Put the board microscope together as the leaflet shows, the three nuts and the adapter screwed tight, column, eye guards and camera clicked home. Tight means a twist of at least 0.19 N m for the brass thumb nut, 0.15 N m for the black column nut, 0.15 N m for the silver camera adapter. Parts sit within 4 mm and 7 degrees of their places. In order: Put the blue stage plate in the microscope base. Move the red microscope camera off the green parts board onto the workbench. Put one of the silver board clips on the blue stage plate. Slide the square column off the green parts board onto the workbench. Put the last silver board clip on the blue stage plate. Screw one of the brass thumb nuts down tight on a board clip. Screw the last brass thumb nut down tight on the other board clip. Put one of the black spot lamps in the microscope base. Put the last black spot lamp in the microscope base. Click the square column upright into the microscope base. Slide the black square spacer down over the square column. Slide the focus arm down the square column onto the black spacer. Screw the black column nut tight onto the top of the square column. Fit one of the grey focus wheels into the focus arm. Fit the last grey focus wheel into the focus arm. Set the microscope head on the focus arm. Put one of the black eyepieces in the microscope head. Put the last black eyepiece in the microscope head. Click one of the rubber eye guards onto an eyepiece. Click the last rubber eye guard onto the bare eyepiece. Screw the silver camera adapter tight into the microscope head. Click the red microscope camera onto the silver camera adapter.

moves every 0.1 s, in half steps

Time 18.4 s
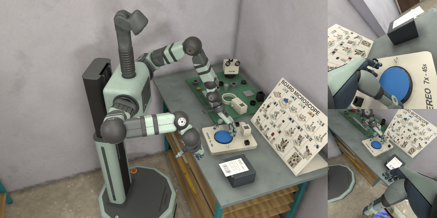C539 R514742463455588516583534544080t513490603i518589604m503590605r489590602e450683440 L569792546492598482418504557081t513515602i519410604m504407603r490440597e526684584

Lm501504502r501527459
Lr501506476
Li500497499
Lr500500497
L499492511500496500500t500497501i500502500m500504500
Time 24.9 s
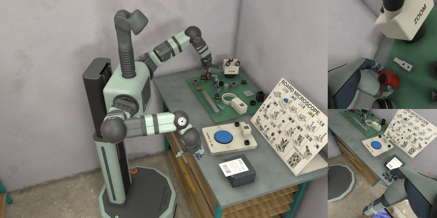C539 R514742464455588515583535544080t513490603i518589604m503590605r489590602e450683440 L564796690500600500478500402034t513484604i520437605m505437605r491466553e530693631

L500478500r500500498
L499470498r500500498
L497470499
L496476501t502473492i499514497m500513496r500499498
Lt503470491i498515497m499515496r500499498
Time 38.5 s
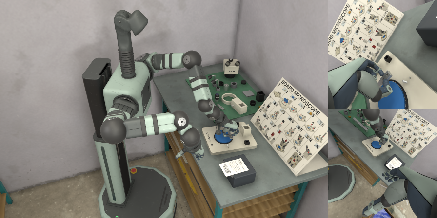C539 R514742463455588515583534544080t513490603i518589604m503590605r489590602e450683440 L574789533503600505402503483006t515474590i516450591m505462553r492464547e524697569

L479530469e510554484
L494528494e511540496
L499514504
hold
hold
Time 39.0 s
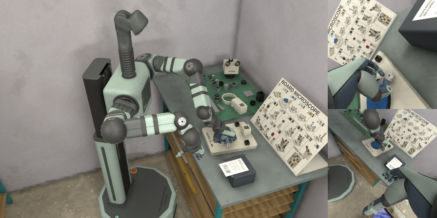C539 R514742463455588515583535544080t513490603i518589604m503590605r489590602e450683440 L571795529502600506402503483005t515474590i516450591m505462553r492464547e526704567

hold
hold
hold
L499498504
L499498504
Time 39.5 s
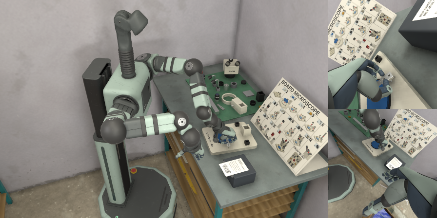C539 R514742463455588516583534544080t513490603i518589604m503590605r489590602e450683440 L571795529502600506402503483005t515474590i516450591m505462553r492464547e526704567

hold
hold
L499500504490494501500
L500500506481490500500
L502500508477490501500
L502500506477490501500
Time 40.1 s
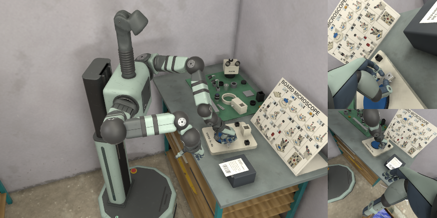C539 R514742463455588516583534544080t513490603i518589604m503590605r489590602e450683440 L572795529502600495403500477005t515474590i516450591m505462553r492464547e529704572

L499504504479490500500
L499508504483492499500
hold
hold
hold
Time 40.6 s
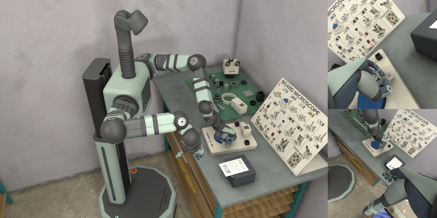C539 R514742463455588516583534544080t513490603i518589604m503590605r489590602e450683440 L572796529502599483404498472006t515474590i516450591m505462553r492464547e531704576

hold
hold
L497500503
L497502503
hold
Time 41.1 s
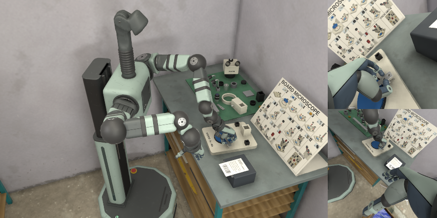C539 R514742463455588516583534544080t513490603i518589604m503590605r489590602e450683440 L572796529502599483404498472006t516474590i516450591m505462553r492464547e531704576

hold
L499504503499504498500
L497508503499506496500
L499508503499504498500
L499504503
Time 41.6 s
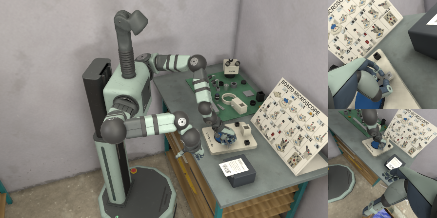C539 R514742463455588516583534544080t513490603i518589604m503590605r489590602e450683440 L572798529503598483403499475006t516474590i516450591m505462553r492464547e532705577

hold
hold
hold
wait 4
L499504503
L499510503
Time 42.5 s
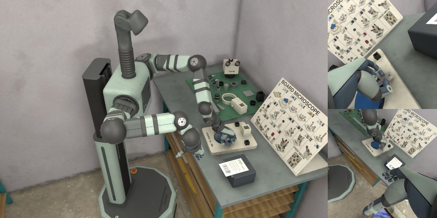C539 R514742463455588516583534544080t513490603i518589604m503590605r489590602e450683440 L572798529503598483403499475006t516474590i516450591m505462553r492464547e532705577

L499514503
L499512503
hold
hold
L499510503
hold
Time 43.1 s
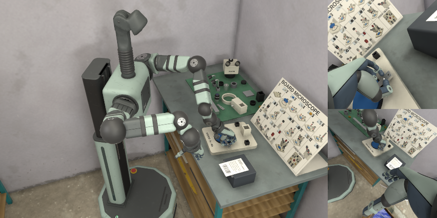C539 R514742463455588516583534544080t513490603i518589604m503590605r489590602e450683440 L572799529504598483403499475006t516474590i516450590m505462553r492464547e532706576

hold
L499508503504502501500
L498506501506504500500
L498504501509504501500
L498502501509504501500
L498500501509504501500
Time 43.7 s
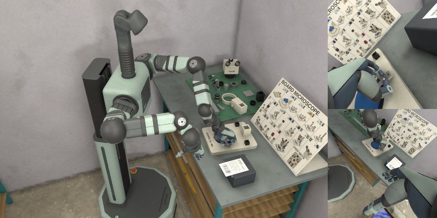C539 R514742463455588515583534544080t513490603i518589604m503590605r489590602e450683440 L572799529503599488403500478006t516474590i516450591m505462553r492464547e531706574

L498498501508504499500
L498498501508504499500
L496496501508502499500
L497494503508502499500
L498494501506504500500
